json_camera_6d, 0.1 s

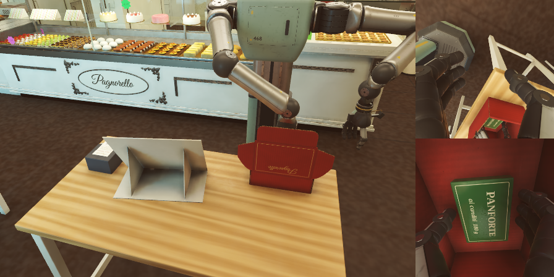R 307 145 1255, 3 84 55, 26 -54 80, 91, tips 0 -53 145, 23 55 146, 0 56 146, -23 56 147. L 621 9 1260, 2 84 55, 6 55 -84, 59, tips 0 40 145, 23 -38 146, 0 -38 147, -23 -37 147. Base. Camera 1642, -3 -83 -55
{"right": {"position": [0.307, 0.145, 1.255], "rotation": [-0.965, -0.120, 0.232, 0.260, -0.537, 0.803], "gripper": 0.091, "thumb": [0.000, -0.053, 0.145], "index": [0.023, 0.055, 0.146], "middle": [0.000, 0.056, 0.146], "ring": [-0.023, 0.056, 0.147]}, "left": {"position": [0.621, 0.009, 1.260], "rotation": [0.998, -0.049, 0.035, 0.056, 0.545, -0.836], "gripper": 0.059, "thumb": [0.000, 0.040, 0.145], "index": [0.023, -0.038, 0.146], "middle": [0.000, -0.038, 0.147], "ring": [-0.023, -0.037, 0.147]}, "base": [0.000, 0.000, 0.000]}

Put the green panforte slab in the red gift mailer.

{"right": {"position": [0.307, 0.145, 1.257], "rotation": [-0.966, -0.120, 0.231, 0.259, -0.534, 0.805], "gripper": 0.091, "thumb": [0.000, -0.054, 0.145], "index": [0.023, 0.054, 0.146], "middle": [0.000, 0.055, 0.146], "ring": [-0.023, 0.055, 0.147]}, "left": {"position": [0.621, 0.009, 1.260], "rotation": [0.998, -0.048, 0.035, 0.056, 0.545, -0.837], "gripper": 0.060, "thumb": [0.000, 0.040, 0.145], "index": [0.023, -0.037, 0.147], "middle": [0.000, -0.038, 0.147], "ring": [-0.023, -0.038, 0.147]}, "base": [0.000, 0.000, 0.000]}
